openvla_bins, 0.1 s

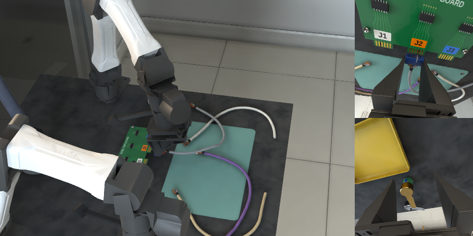R -107 294 1167, 4 78 62, 36 -59 72, 75. L -48 78 1524, 21 75 62, 21 -66 72, 31. Camera 1116, -4 -74 -67

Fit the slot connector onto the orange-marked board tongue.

128 128 128 128 128 128 255 128 128 128 128 128 128 73
